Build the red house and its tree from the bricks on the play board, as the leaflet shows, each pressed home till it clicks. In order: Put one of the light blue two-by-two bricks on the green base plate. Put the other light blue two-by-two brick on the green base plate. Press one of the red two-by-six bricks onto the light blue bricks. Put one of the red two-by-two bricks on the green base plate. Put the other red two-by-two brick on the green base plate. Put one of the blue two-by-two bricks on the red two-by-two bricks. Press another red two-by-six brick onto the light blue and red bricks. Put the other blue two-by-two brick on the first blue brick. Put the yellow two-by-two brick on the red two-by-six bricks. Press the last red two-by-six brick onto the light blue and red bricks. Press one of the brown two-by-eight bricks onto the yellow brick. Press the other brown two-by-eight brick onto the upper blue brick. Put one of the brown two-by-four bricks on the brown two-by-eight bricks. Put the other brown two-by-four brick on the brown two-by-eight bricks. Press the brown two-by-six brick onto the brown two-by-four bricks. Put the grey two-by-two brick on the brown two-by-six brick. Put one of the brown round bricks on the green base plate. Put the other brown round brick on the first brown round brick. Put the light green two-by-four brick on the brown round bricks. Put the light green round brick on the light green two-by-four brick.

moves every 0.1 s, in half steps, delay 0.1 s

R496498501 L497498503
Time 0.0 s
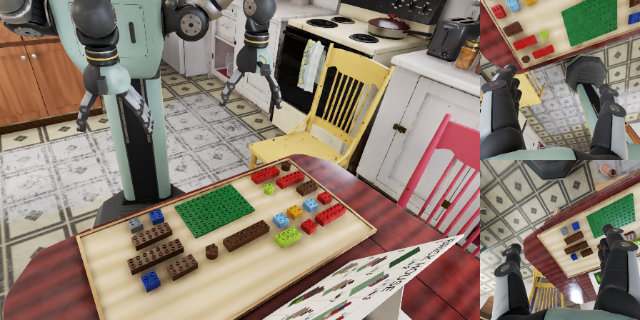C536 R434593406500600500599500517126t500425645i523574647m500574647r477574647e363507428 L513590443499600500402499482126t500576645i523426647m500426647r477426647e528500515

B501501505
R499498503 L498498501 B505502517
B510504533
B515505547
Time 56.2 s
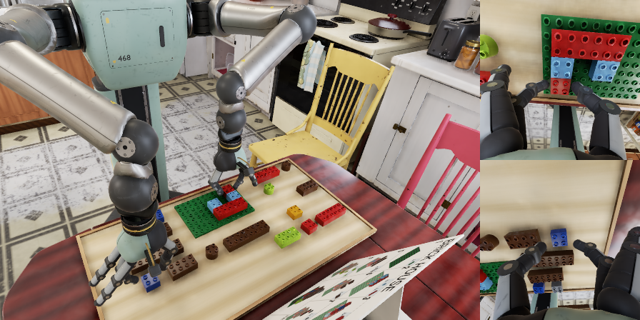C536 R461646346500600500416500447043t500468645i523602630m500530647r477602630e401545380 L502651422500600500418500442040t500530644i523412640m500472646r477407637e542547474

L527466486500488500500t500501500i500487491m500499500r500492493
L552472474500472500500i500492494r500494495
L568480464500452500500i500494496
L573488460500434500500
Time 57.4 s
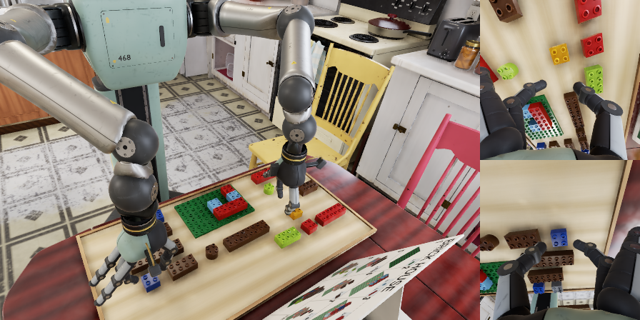C536 R461646346500600500416500447043t500468645i523602630m500530647r477602630e401545380 L544644399500600501538501408043t500531644i523398629m500471646r477398629e538549469

L568506464499448498500
L565508467499468498500
L543510477499486498500e442530448
L516512492e470516474
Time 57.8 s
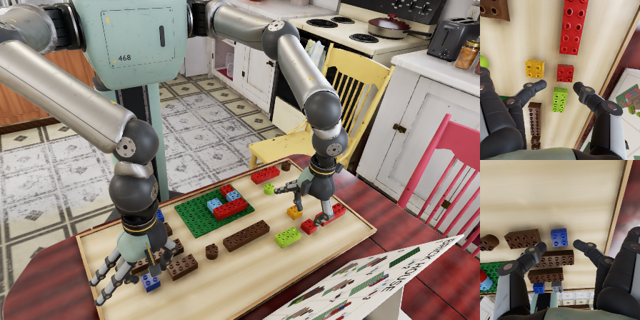C536 R461646346500600500416500446043t500468645i523602630m500530647r477602630e401545380 L557646392499600501562501422043t500531644i523398629m500471646r477398629e527556458

L505506502e488510489
L500502506497500499500e495510498
Le495512498
hold
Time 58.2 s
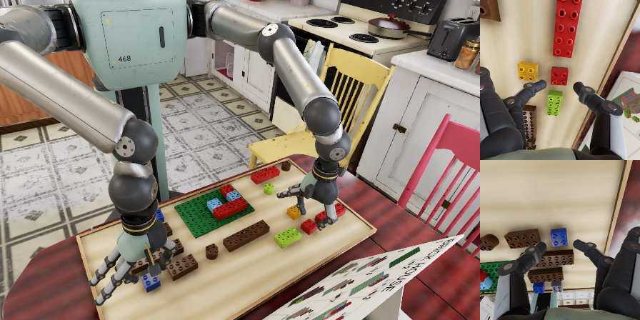C536 R461646346500600500415500447043t500468645i523602630m500530647r477602630e401545380 L558647392500600500562500422043t500531644i523398629m500471646r477398629e527557458

hold
hold
hold
hold
hold
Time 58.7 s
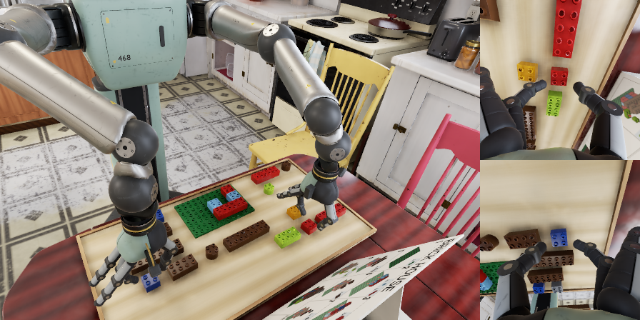C536 R461646346500600500416500446043t500468645i523602630m500530647r477602630e401545380 L558647391500600500562500421043t500531644i523398629m500471646r477398629e527557458

hold
hold
L496500508
hold
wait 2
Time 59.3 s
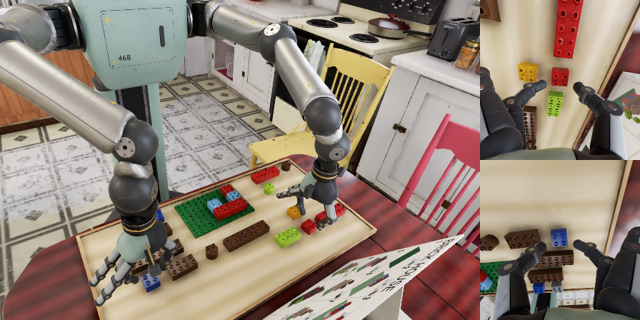C536 R461646346500600500416500447043t500468645i523602630m500530647r477602630e401545380 L558648392500600500562500421043t500531644i523398629m500471646r477398629e528557458

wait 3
L498506505
L500518506
L500526506
L498528505
L497516503
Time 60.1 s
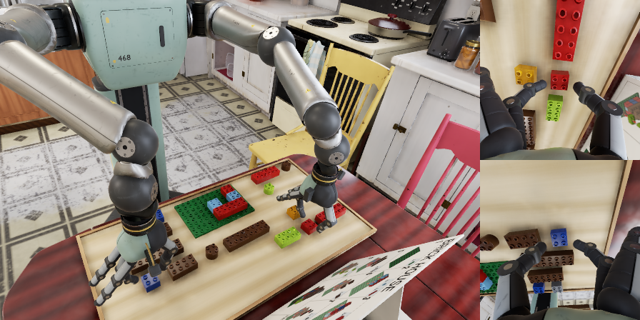C536 R461646346500600500416500446043t500468645i523602630m500530647r477602630e401545380 L558651392500600500562500421043t500531644i523398629m500471646r477398629e527559458

hold
hold
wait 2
Lt500499500m500501500
Lt500496500m500504500
